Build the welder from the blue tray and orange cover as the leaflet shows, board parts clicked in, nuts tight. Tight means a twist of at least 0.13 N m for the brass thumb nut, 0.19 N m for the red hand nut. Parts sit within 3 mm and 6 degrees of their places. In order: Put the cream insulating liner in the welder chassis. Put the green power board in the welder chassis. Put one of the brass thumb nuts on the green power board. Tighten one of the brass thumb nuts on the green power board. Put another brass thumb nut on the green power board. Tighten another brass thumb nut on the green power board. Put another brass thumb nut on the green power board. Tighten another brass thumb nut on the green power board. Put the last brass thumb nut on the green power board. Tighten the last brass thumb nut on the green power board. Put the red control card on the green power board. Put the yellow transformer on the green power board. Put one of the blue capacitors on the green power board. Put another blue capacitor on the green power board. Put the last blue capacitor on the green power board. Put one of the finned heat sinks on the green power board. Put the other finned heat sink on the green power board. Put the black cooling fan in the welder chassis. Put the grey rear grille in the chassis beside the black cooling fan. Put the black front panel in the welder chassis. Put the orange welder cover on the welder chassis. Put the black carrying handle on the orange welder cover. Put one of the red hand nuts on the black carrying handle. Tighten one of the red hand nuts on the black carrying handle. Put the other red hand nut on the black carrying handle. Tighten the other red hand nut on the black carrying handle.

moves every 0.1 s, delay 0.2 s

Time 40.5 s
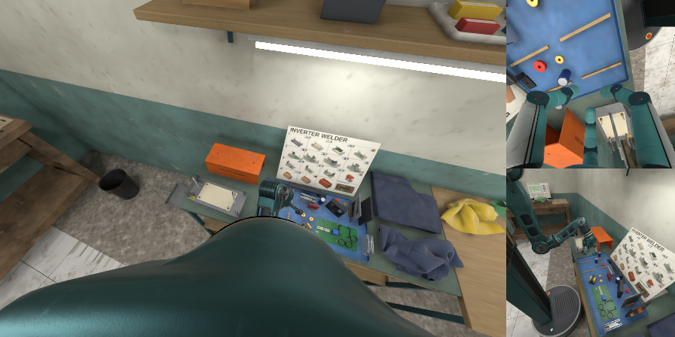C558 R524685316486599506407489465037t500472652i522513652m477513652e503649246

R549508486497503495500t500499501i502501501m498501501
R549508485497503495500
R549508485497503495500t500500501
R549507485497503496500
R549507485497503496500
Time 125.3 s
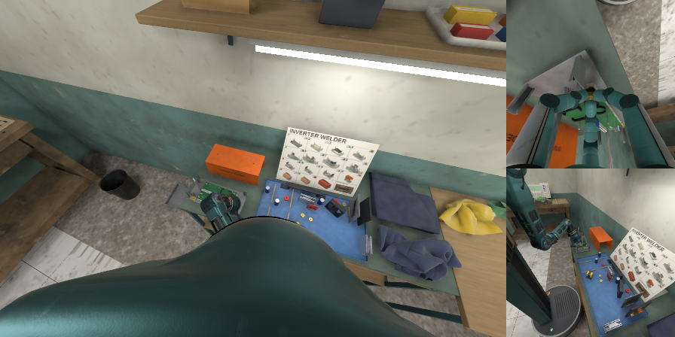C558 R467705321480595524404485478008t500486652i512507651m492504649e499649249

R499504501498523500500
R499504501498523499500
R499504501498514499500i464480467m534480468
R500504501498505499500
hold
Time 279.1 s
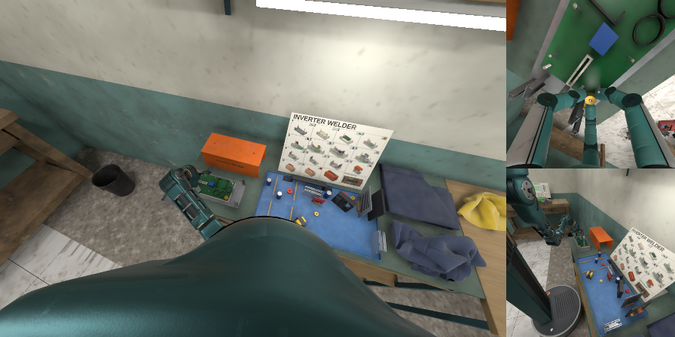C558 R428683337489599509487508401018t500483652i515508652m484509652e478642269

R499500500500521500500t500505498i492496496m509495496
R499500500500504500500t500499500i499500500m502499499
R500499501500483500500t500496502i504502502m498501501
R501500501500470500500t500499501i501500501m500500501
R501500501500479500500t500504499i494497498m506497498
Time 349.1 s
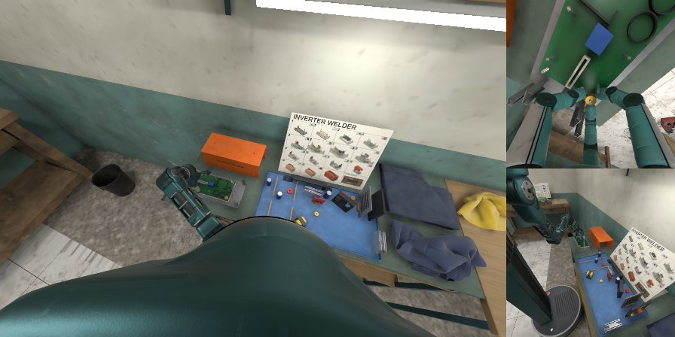C558 R428683337493599507479505402020t500482652i516509652m484509652e476641271

hold
hold
hold
R500500500500499500500t500502500i498499500m502499500
Rt500504500i495497500m504498500
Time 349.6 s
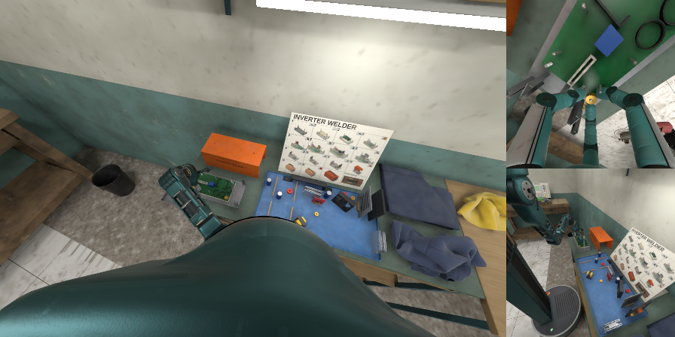C558 R428683337492599506491505401021t500482652i516510653m484509652e477641271

Rt500504500
Rt500504500i495497499m500500501
Rt500501500i498499499m501499500
Rt500512494i483490490m517490490
Rt500524485i469482476m531482476
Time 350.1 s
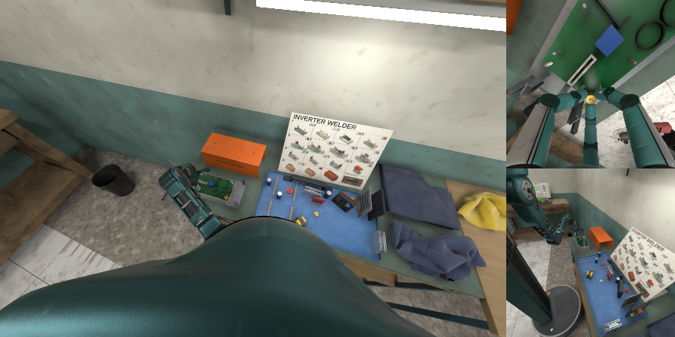C558 R428683337492600506492505400016t500485653i514508653m485509653e476641271

Rt500531477i461477463m539477463
R500500500500501500500t500530478m538478464
R500499500500507500500i462478465m538478465
R500499500500514500500t500528480
R499499500500517500500i463479465
R499499500500516500500
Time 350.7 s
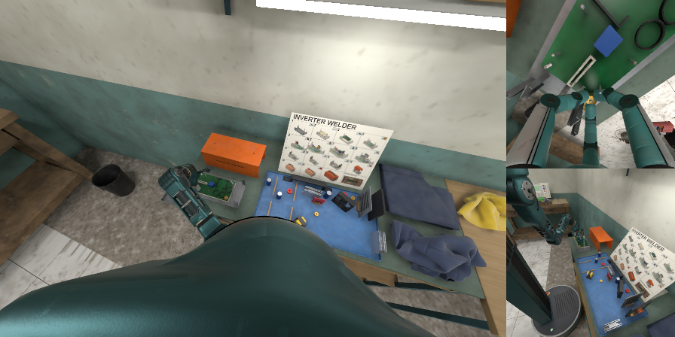C558 R428683337492600506487505401010t500488650i511507652m486508652e476641271

R499499500500510500500
hold
hold
Rt500522487i470483477m531482476
Rt500508496i489494494m512493494
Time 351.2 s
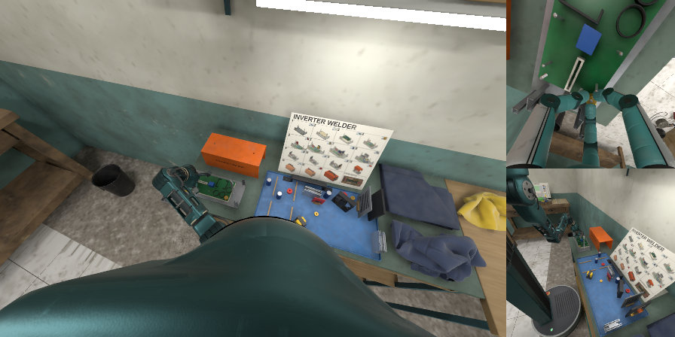C558 R428683337494600507467505406010t500488650i511506652m486508652e473639272

Rt500499500i501500500m500500501
Rt500499500m499500500
Rt500499499i501500499m499501499
Rt500499499i500500499m499501499
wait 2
Rt500501500
Ri498499499
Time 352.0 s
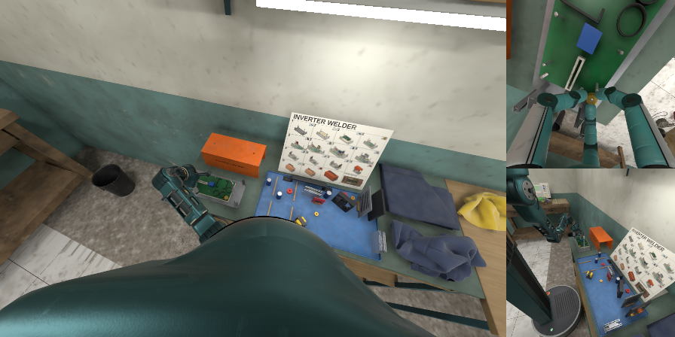C558 R428683337494600507467505406017t500485650i515509652m484509652e473639272

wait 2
R500500500500486500500
R500500500500473501500
R501500500500480501500i498499499
hold
Ri498499499
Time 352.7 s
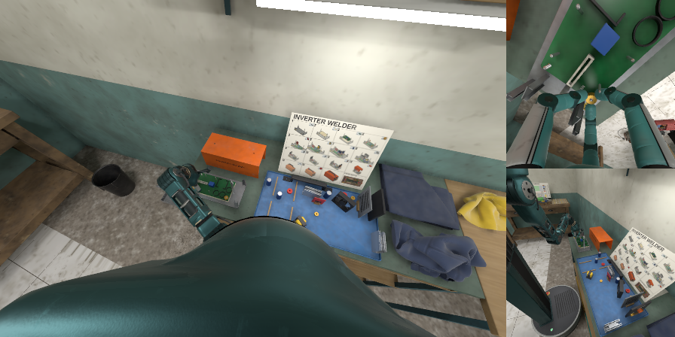C558 R428683337492600505490505401017t500485651i514508652m484509652e476641271

hold
Rt500496501i501500500m502499500
R500500500500502500500t500499501i497499499m503498499
R500500501500505500500t500504499i492496497m508495496
R500501500500516500500t500509497i488493494m512493494
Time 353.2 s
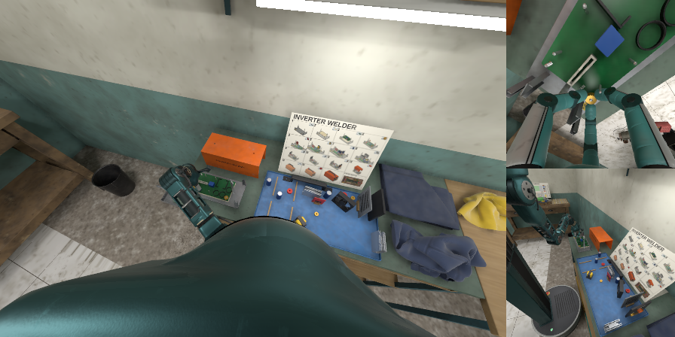C558 R428683337491599505491505400017t500484651i514508652m484509652e477641271

R500500500500526500500m512493494
R500500501500518499500t500504498i493496496m508495496
R500500501500503499500t500499500i499500499m502499499
R500500501500486500500t500495501i504502501m498501500
R500500501500475500500t500499501i500500501m501500500
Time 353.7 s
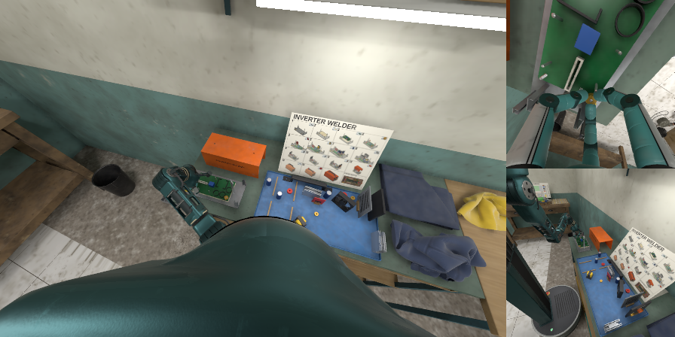C558 R428683337494600507465505406013t500486651i513507651m485508652e473639272

R501500501500482500500t500504499i494496497m507496497
R501500500500497500500t500509496i488493494m512493494
R500500500500514500500t500509496i487492493m514492493
R500500500500525500500t500506497i491495495m510494495
R500500500501518500500t500501500i497499499m503498499
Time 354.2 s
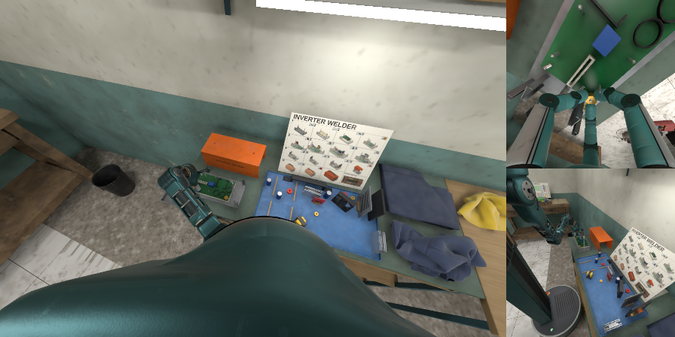C558 R428683337492600506488505401014t500486651i513507651m485508652e476641271

R500500500501503500500t500499500i501501500m499501500
R500500501500486500500t500498500i502501500m499501500
R500500501499475500500t500499501i499500500m502499499
R501500500500482500500t500503499i494496497m507496497
R500500500500497500500t500507498i489494495m512493495
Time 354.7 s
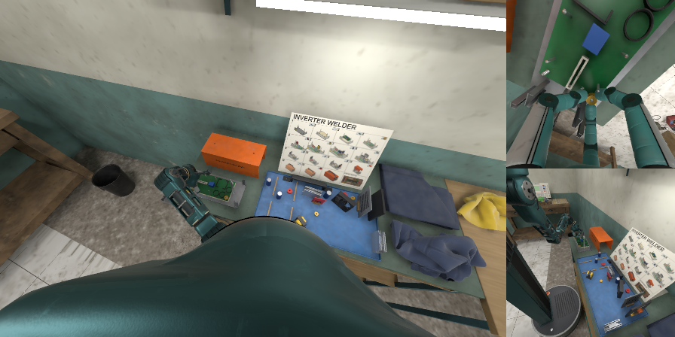C558 R428683338493600507479505402017t500485651i515508652m484509652e474640271

R500500500500515500500t500507496i489493494m512493494
R500500500500526500500t500505498i492495496m509495496
R500500500500518500500t500501500i498499499m503498499
R500499500500503500500t500499500i501501500m499501500
R500499501500485500500t500498500i502501500m498501500
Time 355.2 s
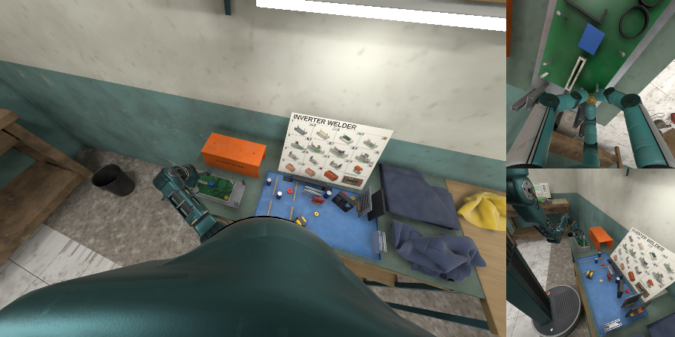C558 R428683337494600507466505406013t500487651i513507651m485508652e473640272

R500500501500474500500t500498501i500500501m501499500
R501500500500482500500t500501500i497498499m505497498
R501500500500498501500t500506498i492495496m510494496
R500500500500515500500t500510495i487492492m514492492
R500500500500525500500t500507497i490494495m511493494
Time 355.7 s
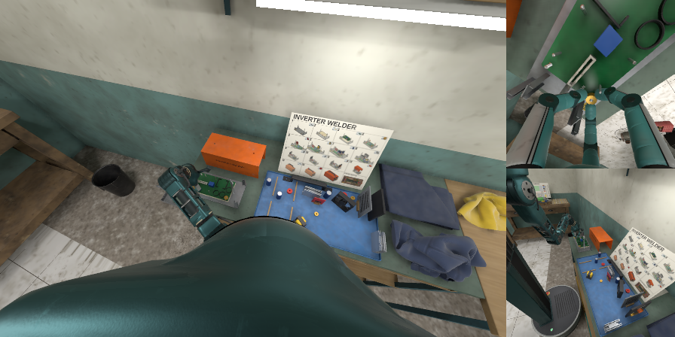C558 R428683337492600506490505401016t500485652i514508652m485509652e476641271

R500500500500518500500t500503498i494496497m508495496
R500500500500503500500t500498500i499500500m502499499
R500500500500486500500t500494501i503502501m498501500
R501500501500475500500t500499501i500500501m501499500
R501500501500482500500t500504499i494497498m507496497
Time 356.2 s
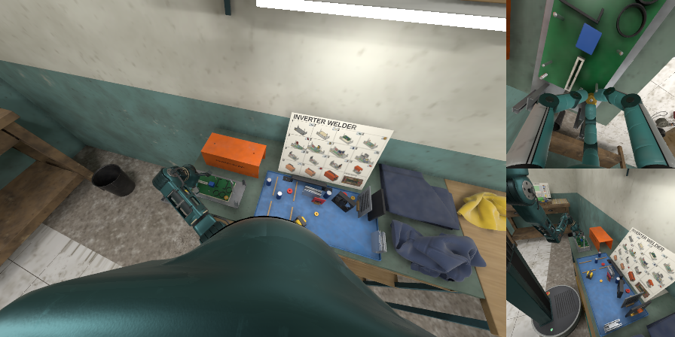C558 R428683337494600507467505406014t500486651i513508651m485508652e473639272

R500500500500497500500t500510496i489494494m512493494
R500500500500515500500t500510496i487493493m514492493
R500500500501526500500t500506497i491495495m510494495
R500499500501518500500t500501500i497499499m503498499
R500499500500503500500t500498500i501501500m499501500
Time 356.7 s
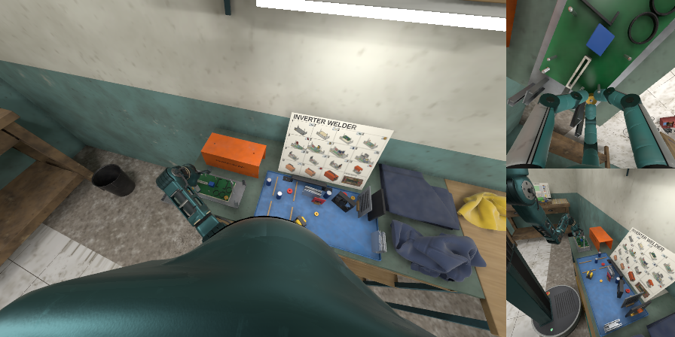C558 R428683338493600507474505403013t500487651i513507651m486508652e475640271

R500500501500485500500t500497500i502501500m499501500
R500500501500474500500i502501500m499501500
R501500500500481500500
hold
hold
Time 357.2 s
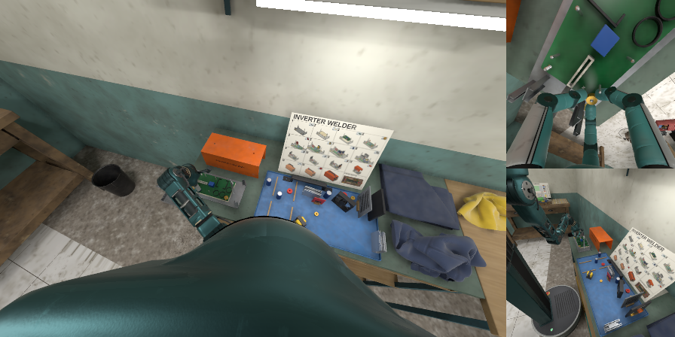C558 R428683338492600506485505401018t500484651i515509652m484509652e476641271

hold
R500500500500498500500t500498501m501499499
R500500500500499500500t500501500i496498498m506497497
R500500500500512500500t500505498i491495496m510494495
R500500500500524500500t500507497i489494495m512493495
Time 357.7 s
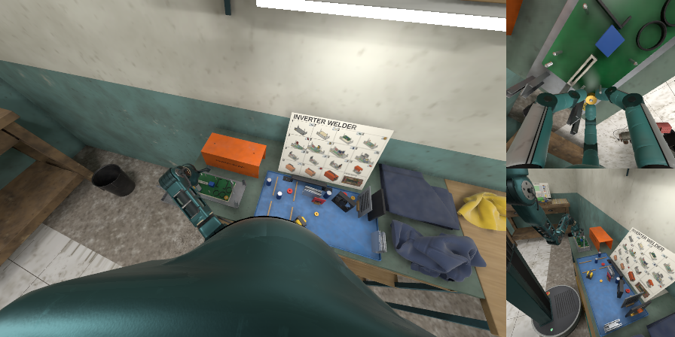C558 R428683337492600506492505400019t500484651i515509652m484509652e477641270

R500500500500518500500t500504498i494496497m508495496
R500499500500503500500t500499501i499500500m502499499
R500499501500486500500t500496502i503502502m498501501
R501500501500475500500t500498501i501500501m501500500
R501500500500482500500t500503498i495497497m506496497
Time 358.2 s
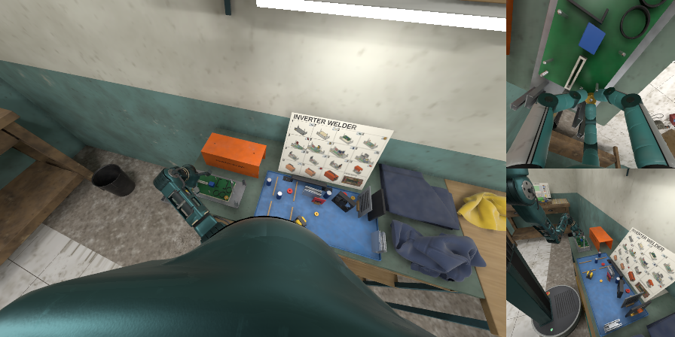C558 R428683337493599507471505404014t500485651i513507651m486508652e474640271

R500500500500497500500t500508496i489494494m512493494
R500500500500515500500t500509496i488493493m514492493
R500500500500525500500t500504498i493496497m508495496
R500500500500518500500t500501500i498499499m502499499
R500500500500503500500t500498500i501501500m499501500
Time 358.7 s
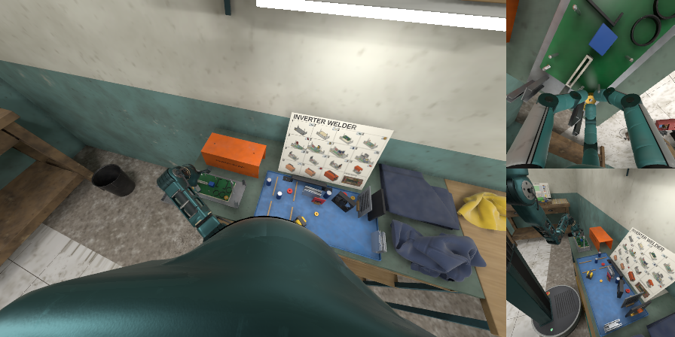C558 R428683337492600506484505401013t500486650i512507651m486508652e476641271

R500500501500485500500
R501500501500475500500t500498501m501499500
R501500500500483500500t500502500i495497499m506497498
R500500500500497500500t500506498i491495496m510494495
R500500500500514500500t500509496i488493494m514492493
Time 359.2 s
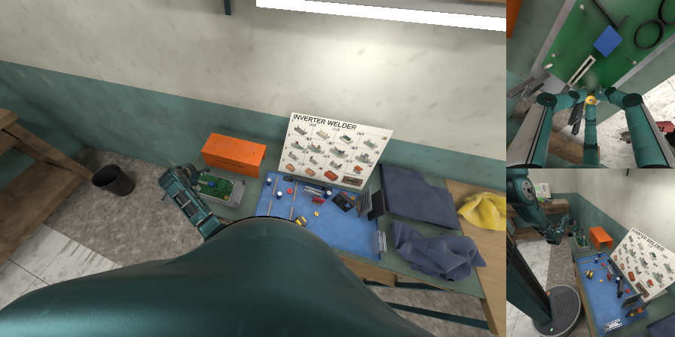C558 R428683338492600506489505401017t500484651i514508651m484509652e476641271

R500500500500525500500t500504498i493496496m508495496
R500500500500518500500t500501500i498499499m502499499
R500500500500503500500t500498500i501501500m499501500
R500500501500486500500i501501500
R501500501500475500500t500498501m501499500
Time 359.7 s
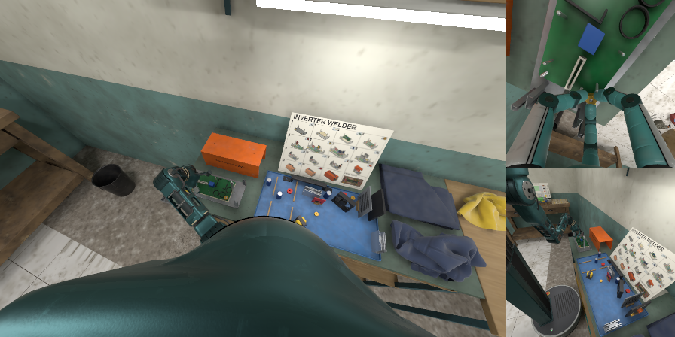C558 R428683337493600507470505405014t500486651i513508651m485509652e474640271

R501500500500482500500t500502500i495497499m506497498
R500500500500497500500t500506498i491495496m511494495
R500500500500515500500t500509496i487493494m514492493
R500500500500526500500t500506497i491495495m510494495
R500500501500518500500t500501500i498499499m503498499
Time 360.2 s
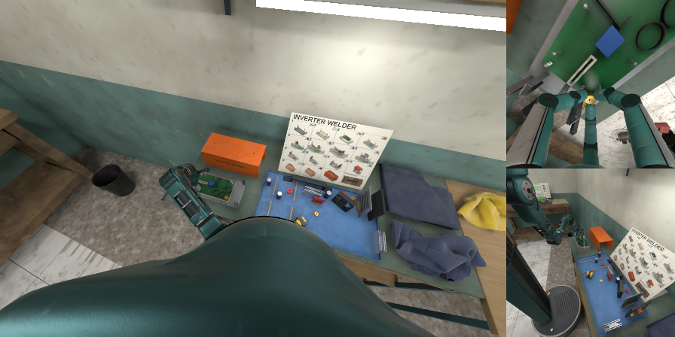C558 R428683337492600505493505400014t500485651i513507651m485508652e476641271

R500499501500503500500t500498500i501501500m499501500
R500500500500485500500i502501500
R500500500500474500500t500499501i499500500m502499499
R501500500500482500500t500503500i494497498m507496497
R501500500500497500500t500507497i489494495m512493494
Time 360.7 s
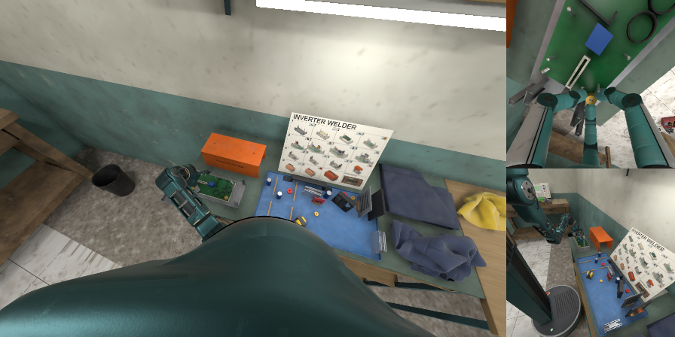C558 R428683337493600506484505401017t500484651i514508651m484509652e475640271

R500500500500515500500t500508497m512493494
R500500501500526500500t500506497i492496496m509495495
R500500501501518500500t500501500i498499499m503498499
R500499500501503500500t500498500i501501500m499500500
R500500500500485500500t500497500i502501500m499501500
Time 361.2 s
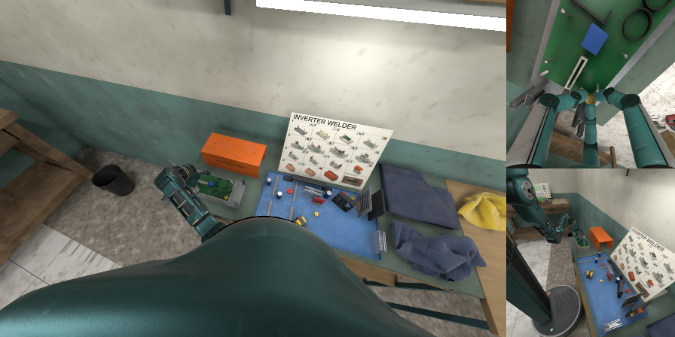C558 R428683337493600507474505404013t500486651i512507651m486508652e474640272

R500500501499474500500t500498500
R501500501500481500500
hold
hold
hold
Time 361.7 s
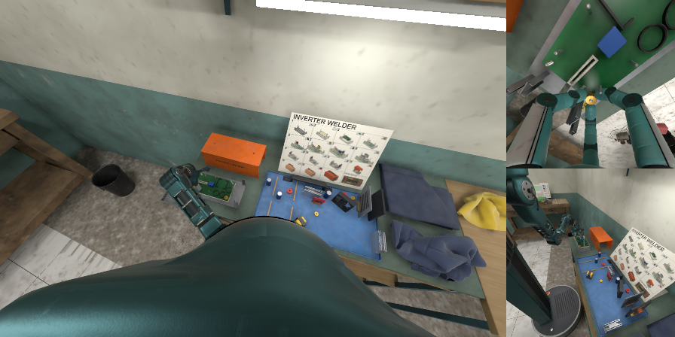C558 R428683337492600505496505400018t500483651i515508651m484509652e477641271

R501500501500503500500t500500501i500500501m502499500
R501500501500508500500t500501500i499499500m503498499
R501500500500519500500t500504498i494497497m507496496
R500500500500527500500t500505497i492496496m509495495
R500500500500518500500t500503499i496497498m507496497
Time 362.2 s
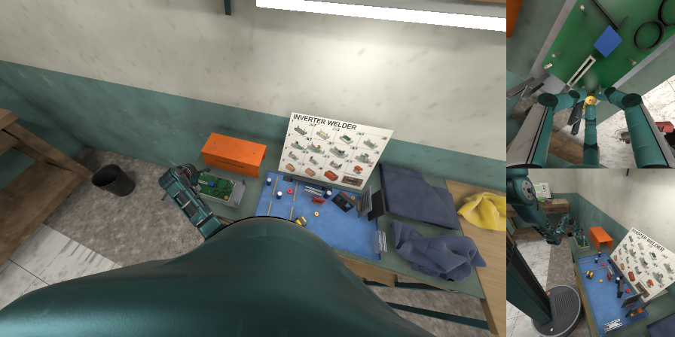C558 R428683338492600506490505401018t500484652i514508652m484509652e476641271

R500499501500502500500t500498501i501501501m502499500
R500499501500485500500t500495502i504502502m499501501
R501500501500475500500t500498501i501500501m501499500
R501500501500482500500t500503499i495497498m506497497
R500500500500497500500t500509496i489494494m512493494
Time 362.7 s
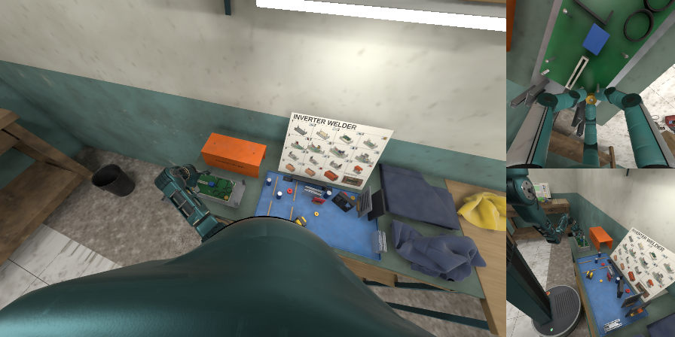C558 R428683337493600507480505402018t500483652i515508652m484509653e474640271

R501500500500515500500t500510496i487493493m514492493
R501500500500526500500t500507497
R500500500500518500500t500503498i493496496m509495495
R500500500500503500500t500498500i499500499m503498498
R500500501500485500500t500494502i504502501m499501500
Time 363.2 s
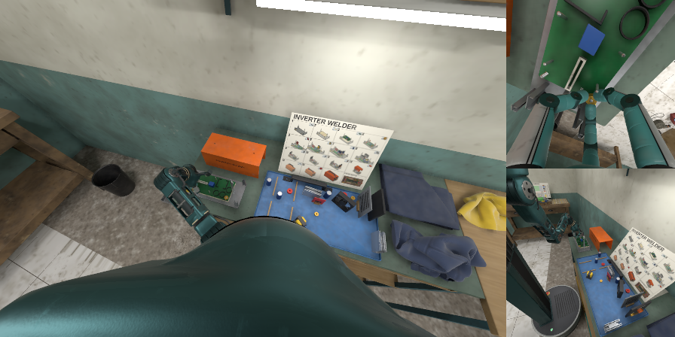C558 R429683337493600507470505405013t500487650i512507651m485509652e474640272

R500500501500474500500t500497502i501500501m501499500
R501500501500482500500t500503499i494497498m507496497
R501500500500498500500t500509496i488493494m513493494
R501500500500515500500t500510496i487492493m514492493
R500500500500526500500t500505498i491495496m510494495
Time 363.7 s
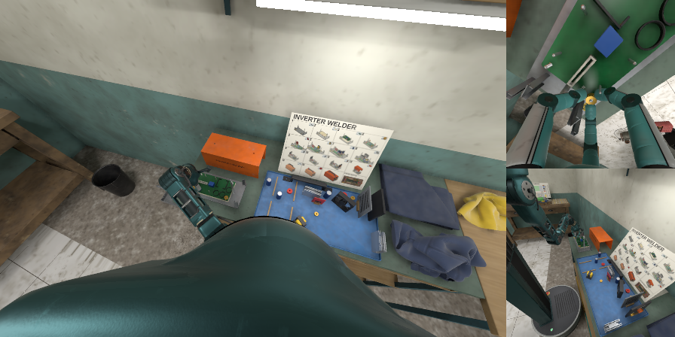C558 R428683338492600505490505401015t500485651i513508652m485509652e476641271

R500500500500518500500t500501500i498499499m503498499
R500500500500503500500t500498500i501501500m499500500
R500500501500485500500t500497500i502501500m499501500
R500500501500475500500t500499501i499500500m502499499
R501500500500483500500t500503500i494496498m507496497
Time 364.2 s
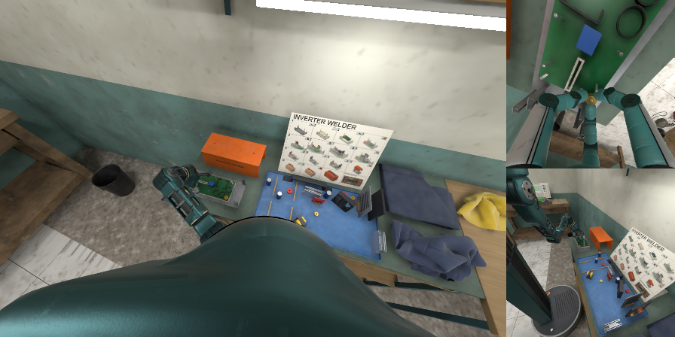C558 R428683337493600507470505405016t500485651i513508652m484509653e473640272

R501500500500497500500t500508497i489494495m512493494
R501500500500514500500t500509496i487492493m514492493
R500500500500525500500t500506497i491495495m511494495
R500500500500518500500t500501500i498499499m503498499
R500499501501503500500t500498500i501501500m499500500
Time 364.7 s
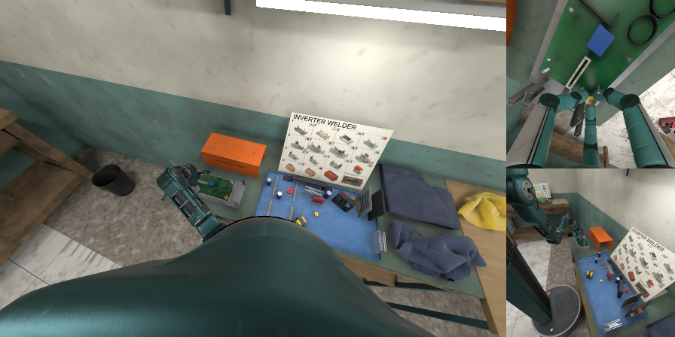C558 R429683337493600506476505403013t500487651i512507651m485509652e475641271

R500499501500486500500t500497501i502501501m499501500
R500500501500475500500m502499500
R500500500500482500500m502499499
R501500500500497500500t500504499i494496497m507496497
R501500500500515500500t500508497i489493494m512493494
